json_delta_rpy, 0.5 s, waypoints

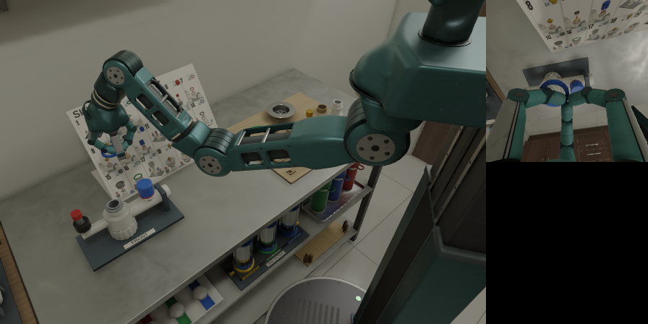R 658 -2 223, 0 0 -100, -97 -25 0, 5, tips 0 -11 136, 10 6 135, -9 5 135. Base. Camera 171 529 783, 21 -70 -68, -96 -27 -2

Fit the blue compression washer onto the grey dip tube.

{"arm": {"position": {"x": -9.4, "y": 54.2, "z": -60.5}, "rotation": {"roll": -0.4, "pitch": 2.8, "yaw": 14.1}, "grip": 0.00, "thumb": {"thumb_x": 0.0, "thumb_y": 4.1, "thumb_z": -3.6}, "index": {"index_x": 0.0, "index_y": -3.0, "index_z": -1.0}, "middle": {"middle_x": -0.1, "middle_y": -3.0, "middle_z": -0.1}}}
